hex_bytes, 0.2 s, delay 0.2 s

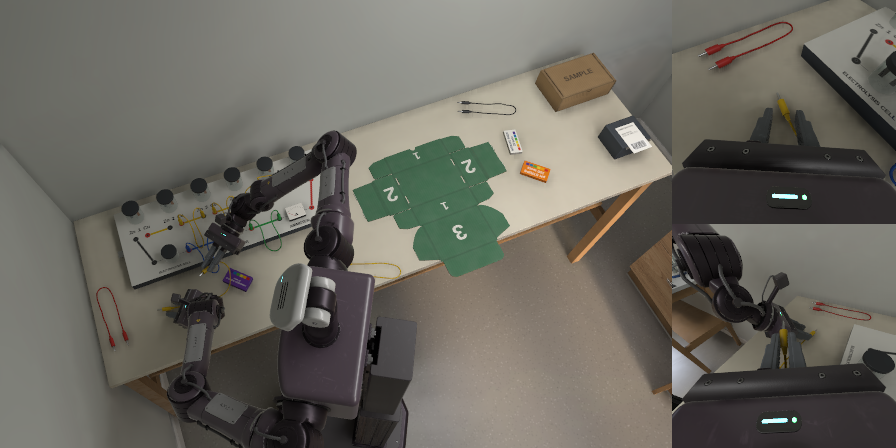R -387 1597 673, -52 34 -79, -83 0 55, 11. L -512 1723 583, -73 65 22, 29 0 96, 32. Base. Camera 2612, 0 89 45, 100 0 0

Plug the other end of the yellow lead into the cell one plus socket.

800800800800800800FFF8107FC838800800800B5C800800800
